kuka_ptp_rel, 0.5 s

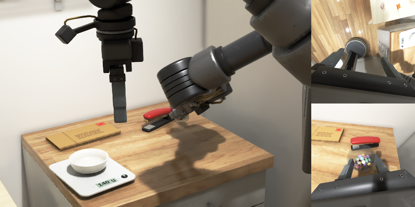R joints 62 -9 110 102 2 -61 76, 496 -619 963, 64 -48 -60, -46 -87 19, 56. L joints 134 9 -119 113 -54 32 -147, 448 81 1251, 0 0 -100, 34 -94 0, 110. Torso joints 891. Camera 159 893 1573, 25 -90 -35, -97 -26 -3

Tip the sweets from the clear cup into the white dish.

R: PTP_REL {A1 -9.40, A2 -3.83, A3 -19.29, A4 -2.41, A5 10.24, A6 -6.98, A7 -12.37}
R: GRIP(53.0)
L: PTP_REL {A1 -0.02, A2 -0.03, A3 -0.01, A4 -0.05, A5 0.00, A6 0.01, A7 -0.03}
